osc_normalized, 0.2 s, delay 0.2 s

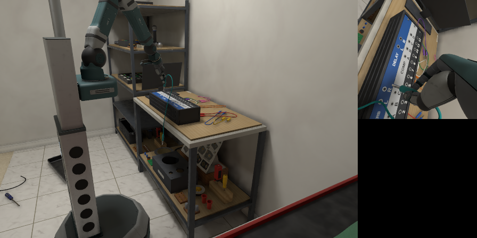R 513 127 1032, 24 -39 -89, 58 79 -19, 0, tips 22 36 124, 16 58 124, 7 45 62. Base. Camera -190 -1230 1339, 48 80 -35, 86 -51 0

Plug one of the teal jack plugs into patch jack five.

[0.210, 0.045, -0.101, 0.017, -0.082, 0.006, 1.00, 0.000, 0.000, 0.000, 0.000, 0.000, 0.000, 0.000, 0.000, 0.000, 0.000, 0.000, 0.000]
